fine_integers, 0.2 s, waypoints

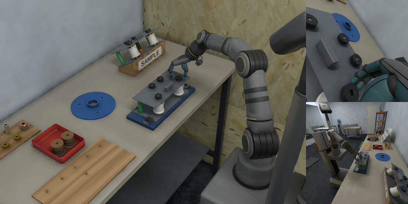R 525 -225 115, 0 0 -100, 94 33 0, 32, tips 13 17 105, 21 61 105, 6 61 105. Base. Camera -183 929 1012, 47 -64 -61, -81 -58 -2
52462,-22459,11503,-18138,-25645,27,3186,1251,1680,10471,2060,6129,10533,583,6123,10515,0,0,0

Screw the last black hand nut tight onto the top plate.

51328,-19867,11546,-17942,-25792,29,3109,1250,1802,10471,2074,6114,10534,578,6107,10515,-6,-17,-6
